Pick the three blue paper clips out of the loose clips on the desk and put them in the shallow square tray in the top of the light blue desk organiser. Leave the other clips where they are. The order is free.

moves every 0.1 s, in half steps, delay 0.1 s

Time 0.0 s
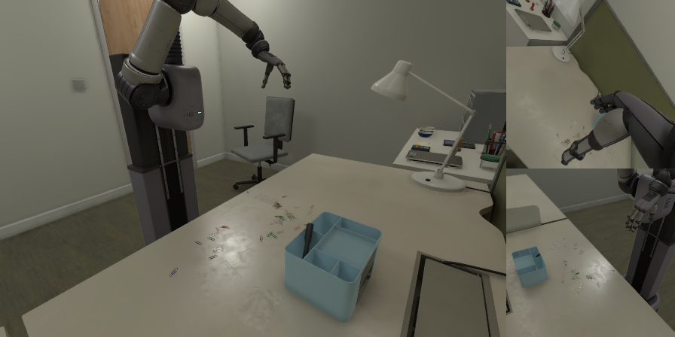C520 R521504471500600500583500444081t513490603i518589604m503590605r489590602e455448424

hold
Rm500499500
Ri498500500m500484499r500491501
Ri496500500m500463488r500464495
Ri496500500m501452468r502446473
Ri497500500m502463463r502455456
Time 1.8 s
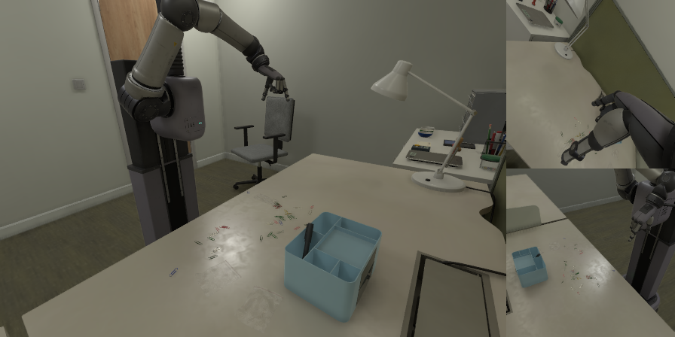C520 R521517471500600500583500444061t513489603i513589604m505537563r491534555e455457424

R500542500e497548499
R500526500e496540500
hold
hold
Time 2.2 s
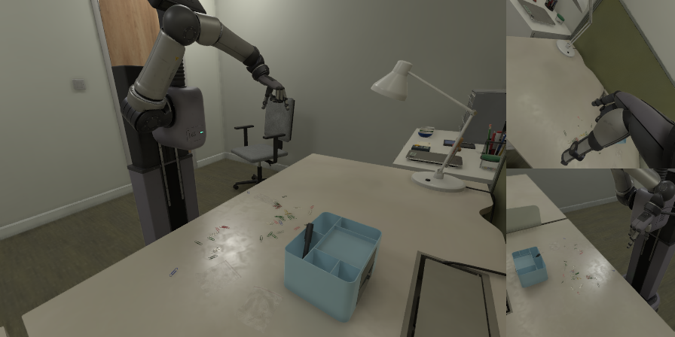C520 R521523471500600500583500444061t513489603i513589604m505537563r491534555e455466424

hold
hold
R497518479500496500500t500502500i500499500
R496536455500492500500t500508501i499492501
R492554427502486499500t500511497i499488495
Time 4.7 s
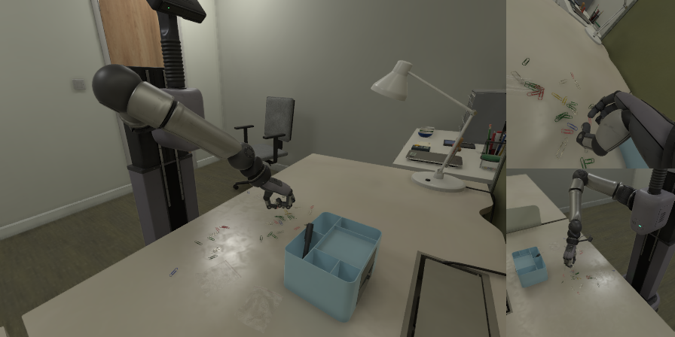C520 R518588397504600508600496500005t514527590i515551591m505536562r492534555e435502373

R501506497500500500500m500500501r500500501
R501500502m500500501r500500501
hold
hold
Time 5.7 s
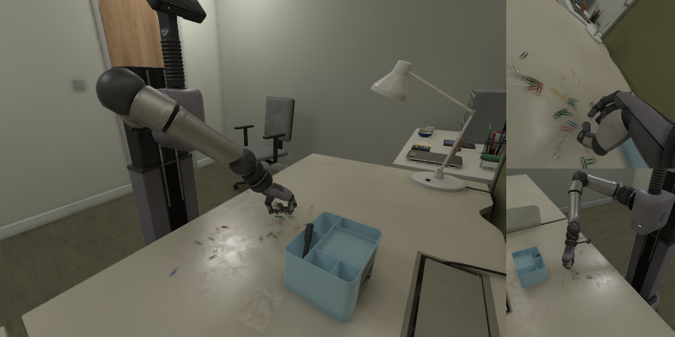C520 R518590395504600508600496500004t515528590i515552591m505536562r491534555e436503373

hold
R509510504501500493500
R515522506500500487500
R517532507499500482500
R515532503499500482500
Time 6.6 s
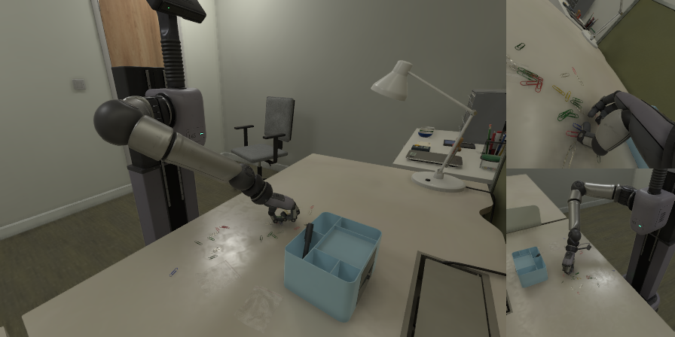C520 R522597396515599508599485501004t515528590i515552591m505536562r491534555e433518370

hold
hold
Rt500499500
hold
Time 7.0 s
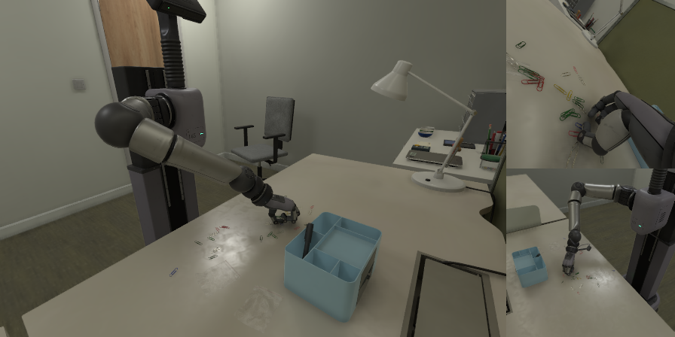C520 R522598396515598508599485501004t515528590i515552591m505536562r491534555e433519370

hold
R500502500t500499501
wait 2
R501504502
R501506502t500498501
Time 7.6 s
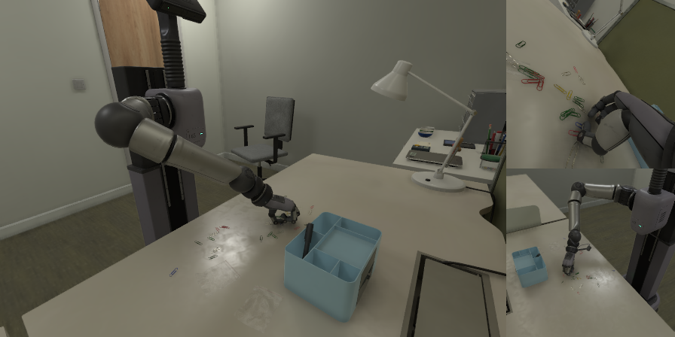C520 R522598396515598508599485501004t515528590i515552591m505536562r491534555e433519370

hold
Rt500498502
hold
Rt500497502
hold
Rt500497503
R501504497
R501502490t500496503
R505502484t499496503
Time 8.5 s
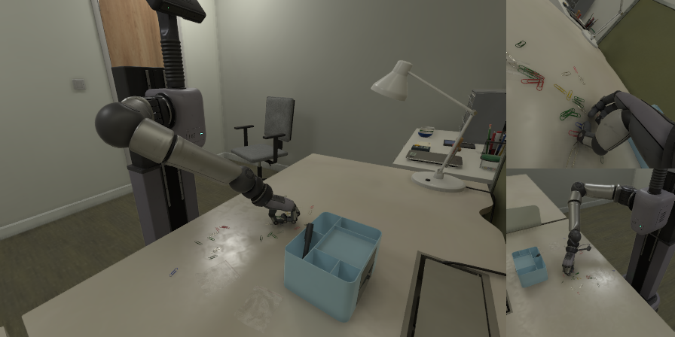C520 R522598396515598508599485501004t515528590i515552591m505536562r491534555e433519370

R506502478
R506502481
R504504482
R503504489
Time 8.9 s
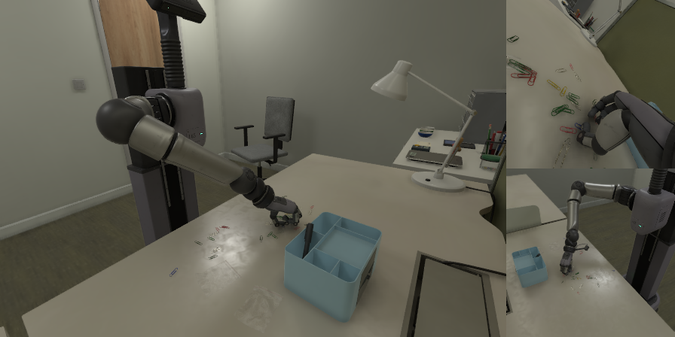C520 R523598393515599508599485501005t515527591i515552591m505536562r491534555e434517370

R502502495
R500500500
R501494502t500497501
R500486504499496503500t500498501
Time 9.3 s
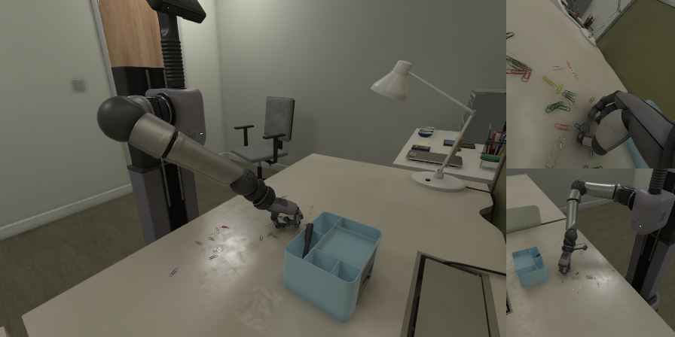C520 R523598391515599508599485501005t514527591i515552591m505536562r491534555e435516371

R497478504499490507500
R494474506500486512500t500501499
R492474502500484513500t500502498
R489478501498484513500
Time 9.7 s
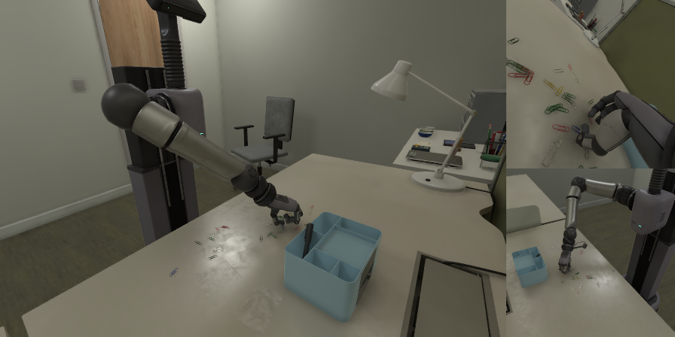C520 R523595392511599509599488505007t514525592i515552591m505536562r491534555e438508373

R489480497497488511500t500502499e558418564
R490484499498490508500
R493488499498494505500
R496494500
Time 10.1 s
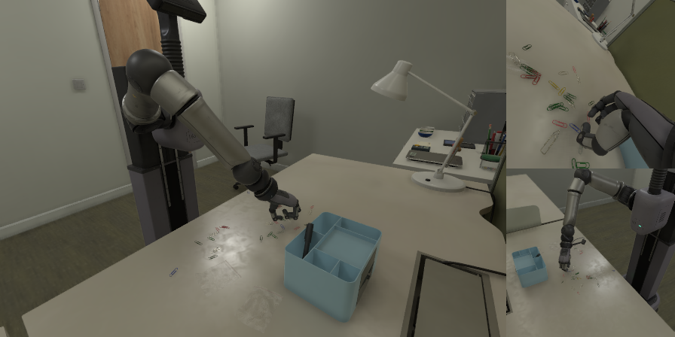C520 R521592392504600509599495514005t514527590i515552591m505536562r491534555e448494383

hold
hold
R499498503
hold
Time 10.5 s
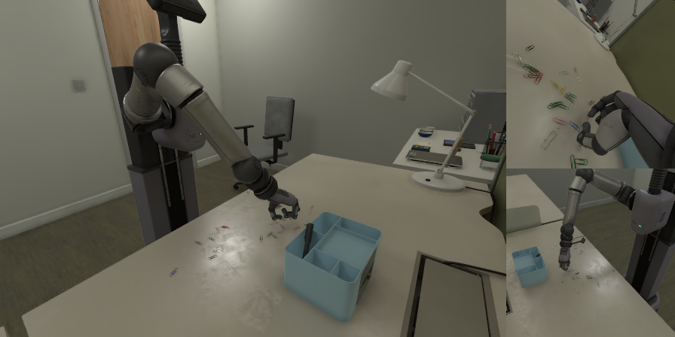C520 R520592391502600508599496515004t514527590i515552591m505536562r491534555e450491386

R499502503
R497516504
R496532505
R496538505
R496534502
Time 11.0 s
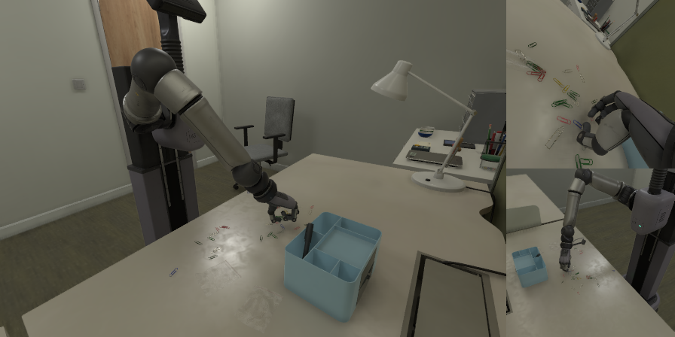C520 R520595392502600508599496515004t514527590i515552591m505536562r491534555e449494384

R498524501498502501500
R499516503
R499508503
hold
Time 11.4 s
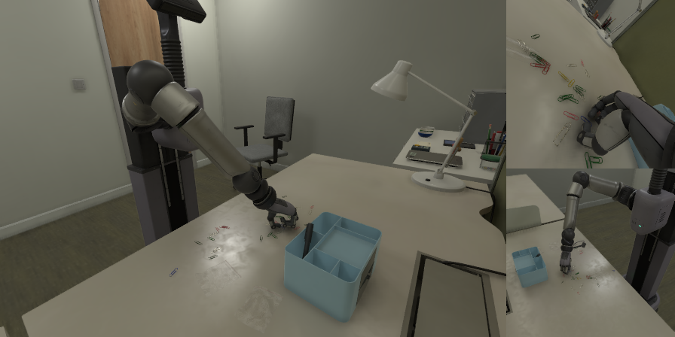C520 R519599392502600508599497514004t514528590i515552591m505536562r491534555e448500380

hold
Ri500499500
Rt501502499i500497499m500500498r500500498
Rt501503499i500496498m500500497
R501496502r500500497
R501490502i500497500m500500497
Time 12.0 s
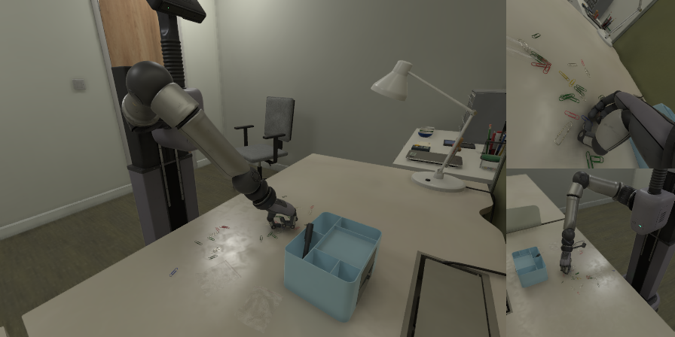C520 R519599392502600508599497514000t515530589i515549590m505536560r491534554e447500380

R501482502t500502500i500498500m500500497r500500498
R499478503r500500498
R499474503t500500502i500499502m500500504r500500503
R499472503t500502502i500497502m500500505r500500504
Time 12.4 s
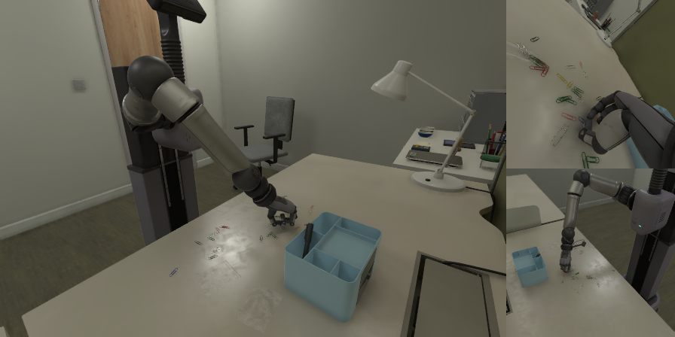C520 R519597392502600508599497514000t515531589i516547590m505536557r491534552e448498381

R499474503t500503501
Rt500504501i501496500
Rt500504500
Rt500501499i500498498
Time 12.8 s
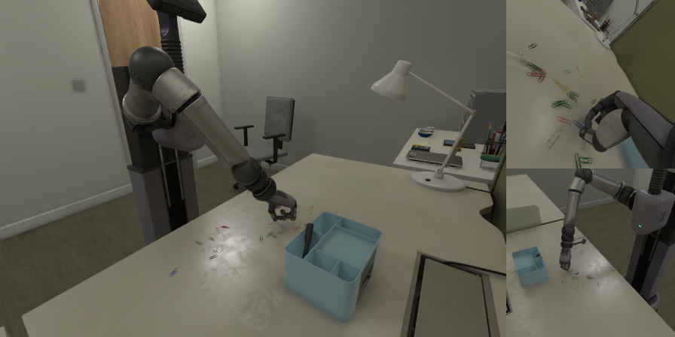C520 R519593392502600508599497514000t515534591i516544592m506536562r491534555e448493383

Rt500502498i500496498m500500498r500500498
R500494500t500501498i500498498
R500486496t500498500i500502500m500500499r500500499
R502484495t500495500i499507500m500500502r500500501
Rt500494500i499508500
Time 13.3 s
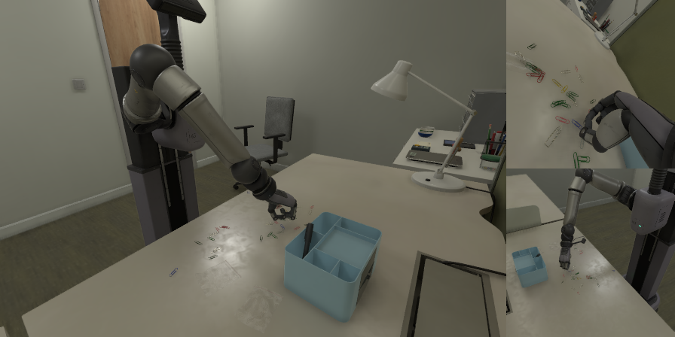C520 R519592391502600508599497514000t515533590i516544591m506536560r491534554e449492384

Rt500495500
hold
hold
hold
hold
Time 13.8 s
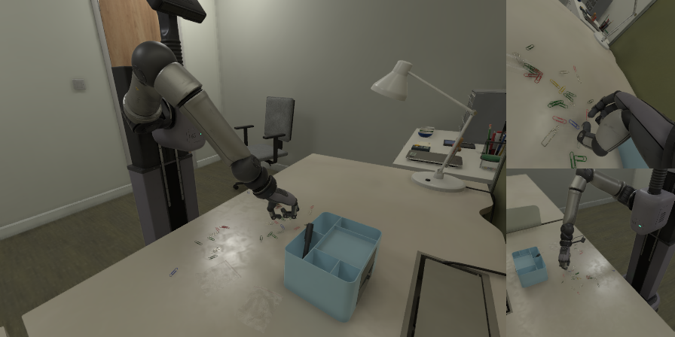C520 R519591391502600508599497514004t515528590i515552591m506536562r491534555e449491386

R498514505
R499528507
R499538507501500497500
R500536504
R499530503
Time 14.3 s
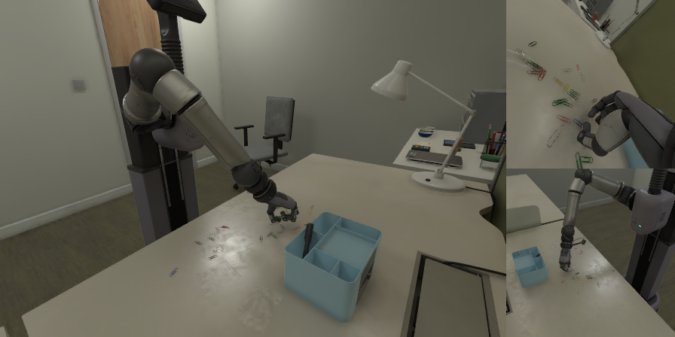C520 R519595392502600508599497514004t515528590i515552591m506536562r491534555e448495382

R499522503
hold
hold
Rt500499501
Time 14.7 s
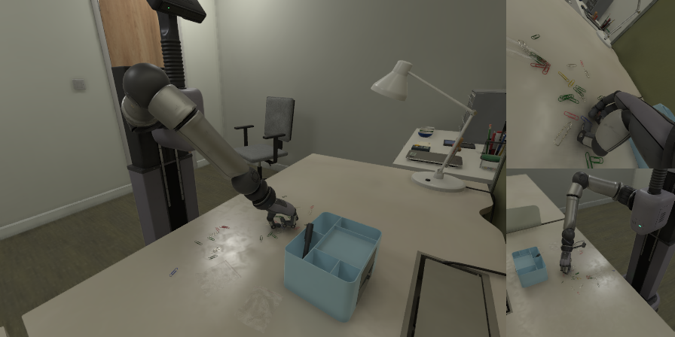C520 R519599392503600508599495514004t515528590i515552591m506536562r491534555e446501379

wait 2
R499504503t500499502i500500501
Rt500503502i500496501
Rt500504501
Ri501495500
R501506502t500503500i501495500
Rt500502500i501495500
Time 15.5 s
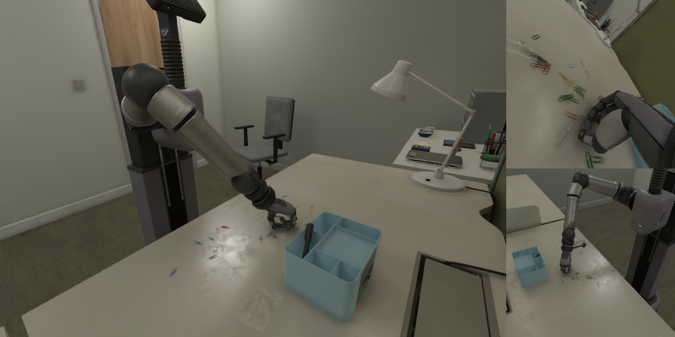C520 R519599392504600508599495514000t515530590i515548592m506536562r491534555e446502378

Rt500499500i500499500
Rt500501499i500497498m500500498r500500499
Rt500503498m500500497r500500497
R498504501i501496498
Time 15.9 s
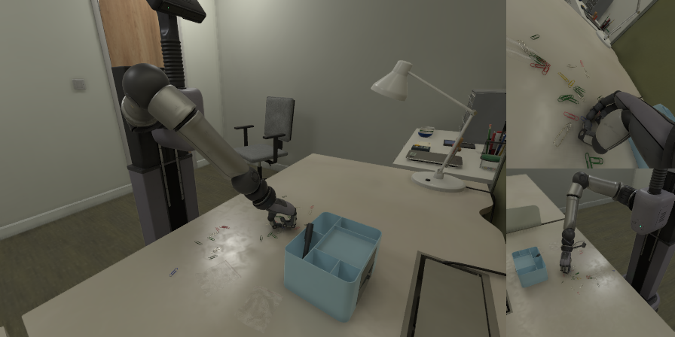C520 R519599392504600508599495514000t515531590i516546592m506536562r491534555e446502379

R498498501t501504499m500500497
R498492501m500500497r500500498
R499486503
R499478503t500504498m500500497r500500498
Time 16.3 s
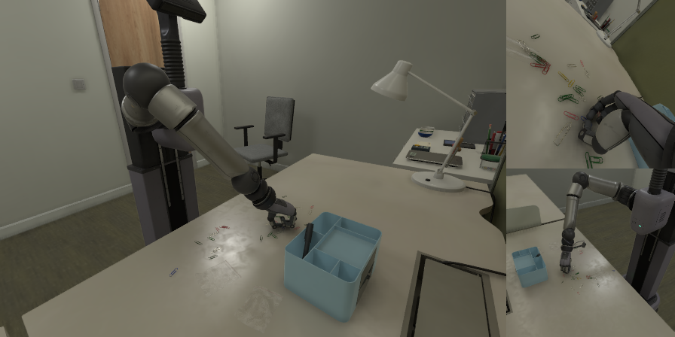C520 R519599392503600508599496514000t515531590i516546592m506536559r491534552e446501379

R499474503
R500472500t500505498m500500497r500500498
R501474502
R499480503
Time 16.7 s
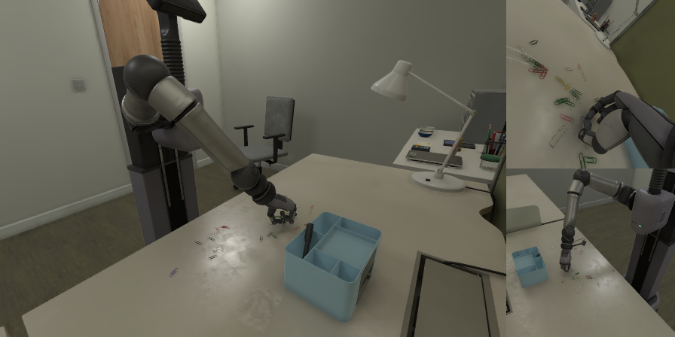C520 R519596392503600508599495514000t515531590i516546592m506537556r491534550e446497381

R499488503i500495498m500501499r500501499
hold
hold
hold
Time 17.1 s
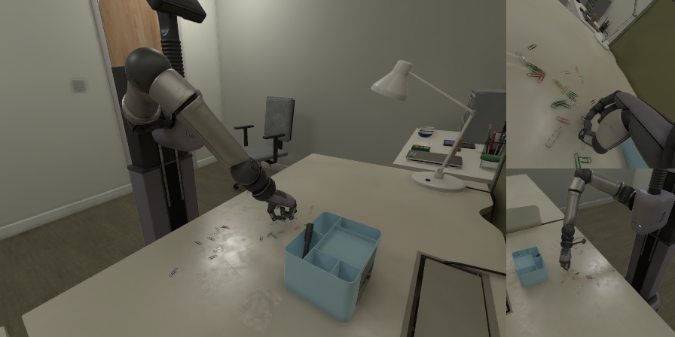C520 R519593392503600508599496514000t515531591i516546592m506537554r491535548e447494382

R503476494500510500500r500501499
R508454485500524500500
R512434475500536500500
R513428470500544500500
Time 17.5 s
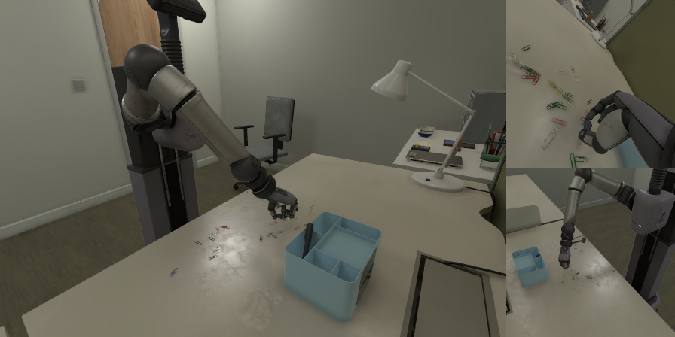C520 R520589391504600508600496509000t514531591i515546592m506537553r491536548e446492383

R518426465500546500500e485454522
R518428463498548501500
R520434457498548501500
R521440455500548500500
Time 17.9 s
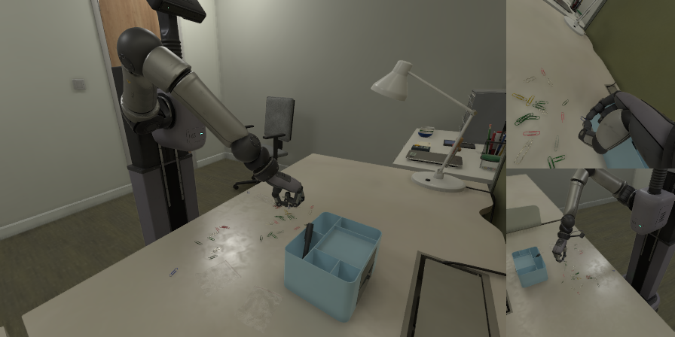C520 R523577384506600507598496482000t514531591i515546592m506537553r491536547e443484387

R524450448500548500500
R529458444500548500500
R530468438500548500500
R532478437500548500500
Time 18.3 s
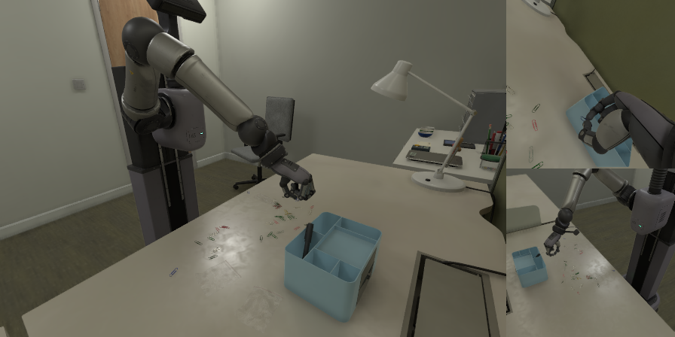C520 R526569377507600505590496457000t514531591i515546592m506537553r491536547e444479391

R533486434500548500500
R533494434498548501500
R534496433498548501500
R534500433500548500500
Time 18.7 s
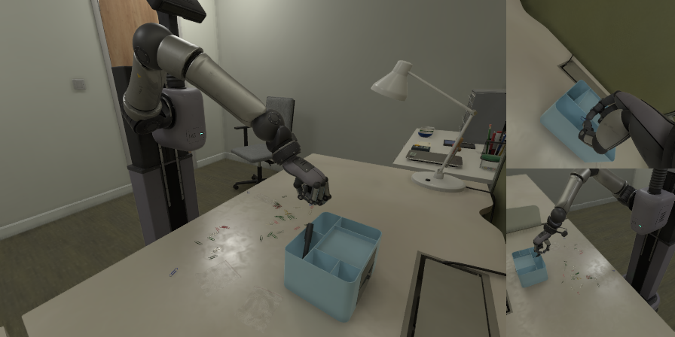C520 R532565363508600503572497430000t514531591i515546592m506537553r491536547e450482392

R535504431500548500500
R535510431499548498500
R532522437497546499500
R528534446497542499500
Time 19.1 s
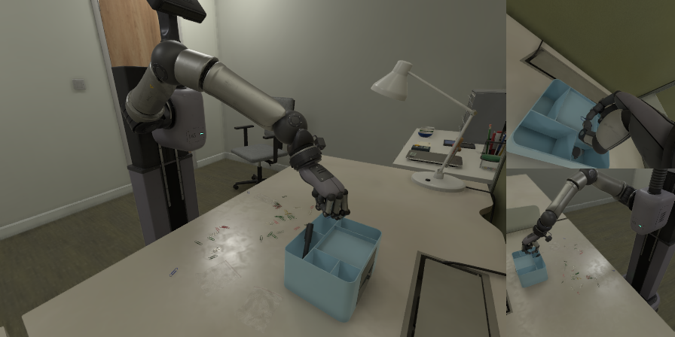C520 R538566351508600501548497413000t514531591i515546592m506537553r491536547e458491392

R520544462500534500500
R513548474500526500500
R507546487499516498500
R502536495
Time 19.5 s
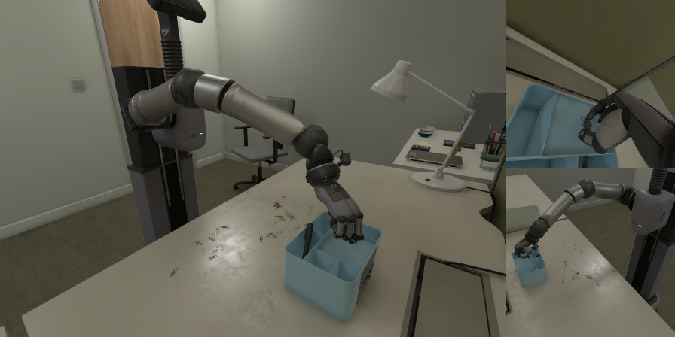C520 R542572343508600500529497404000t514531591i515546592m506537553r491536547e466505393

R499522498
hold
hold
hold
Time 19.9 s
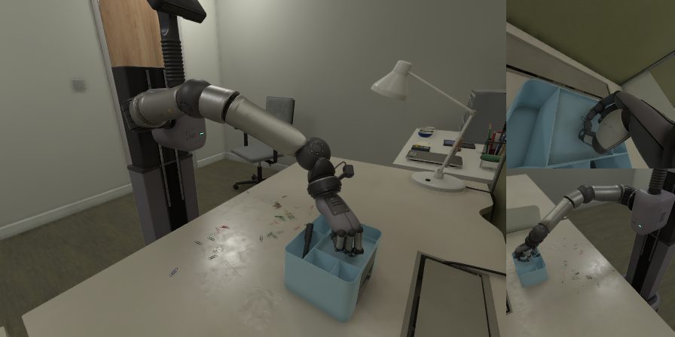C520 R543579342509600499524496403000t514531591i515546592m506537553r491536547e468509394

hold
R501498502t501502499i501498499
R501496502t500501500i500499500
Rt500498500i500502500
Rt500497500i499503500
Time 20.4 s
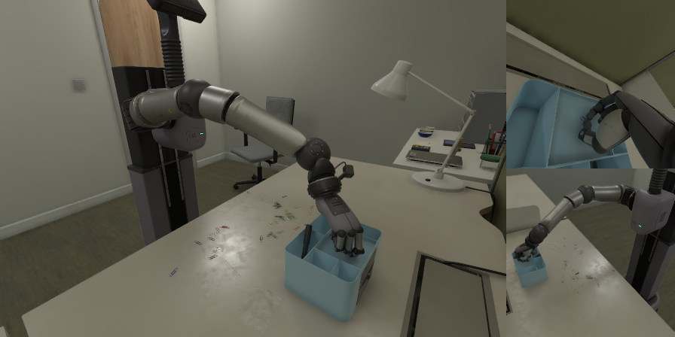C520 R543579341509600499525496403000t515531591i516546592m506537553r491536547e468509394

Rt500495500i499505500
Rt500498500i499505500m500499504r500499503
Rm500499506r500498505
Rm500499506r500498506
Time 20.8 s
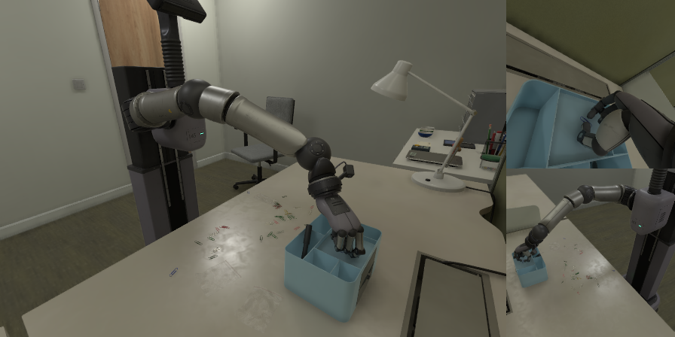C520 R543578341509600499525496403004t515527591i515550592m506537554r491535548e468509394

R499498503m500500505r500499505
R497496504
Ri500499499r500500502
Rm499500501
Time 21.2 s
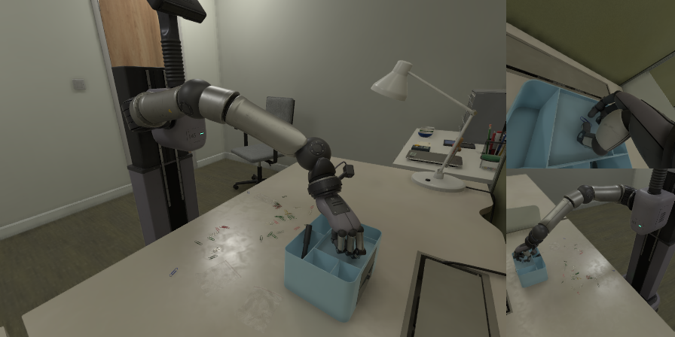C520 R543578342509600499525496403004t514527591i515552592m506536561r492534554e468509394

hold
hold
R496470509500504500500m500500501
R492444518500510500500e498454513
R483426541500520500500
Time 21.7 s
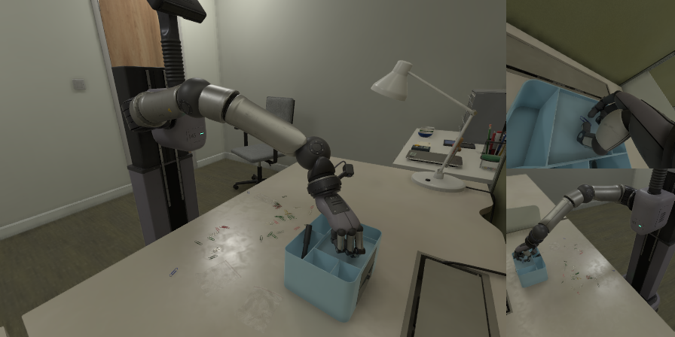C520 R543577342509600499524497403004t514527591i515551592m505536562r492534555e467508394

R472432565500530500500
R459452588501540502500
R452474601499544503500
R448490606499546503500
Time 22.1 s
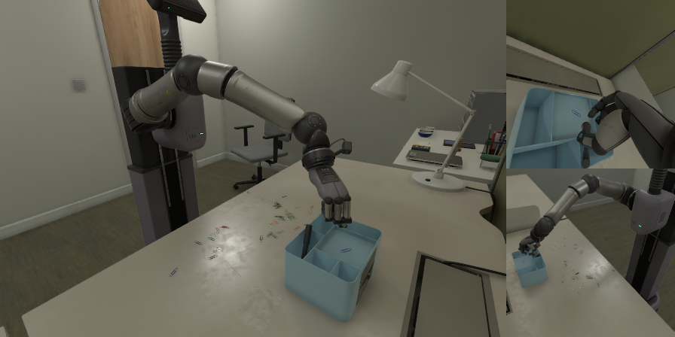C520 R540567349509600498512497401004t514527591i515551592m505536562r492534555e466494399

R449500607500548500500e508452564
R451506606500548500500
R453510605500548500500
R453514603501546502500
